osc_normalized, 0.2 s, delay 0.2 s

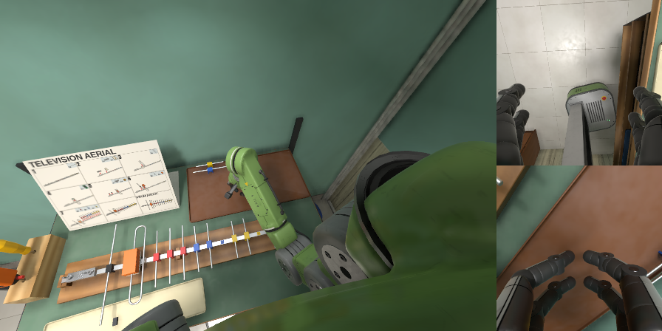R 445 -163 78, 18 -4 -98, 83 54 13, 9, tips 19 -12 147, 18 13 147, -18 13 147, -18 -13 147. L 19 541 134, 0 0 -100, 96 -28 0, 126, tips 18 74 147, 18 -74 147, -18 -74 147, -18 74 147. Base. Head -25 55. Camera 96 -29 773, 52 -24 -82, -42 -91 0

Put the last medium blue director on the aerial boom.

[0.295, 0.056, -0.027, 0.062, 0.011, -0.329, 0.85, 0.000, 0.000, 0.000, 0.000, 0.000, 0.000, 0.000, 0.000, 0.000, 0.000, 0.000, 0.000, 0.003, 0.001, 0.000, 0.000, 0.000, 0.000, -1.00, 0.000, 0.000, 0.000, 0.000, 0.000, 0.000, 0.000, 0.000, 0.000, 0.000, 0.000, 0.000, 0.000, 0.000, 0.000, 0.000, 0.000]
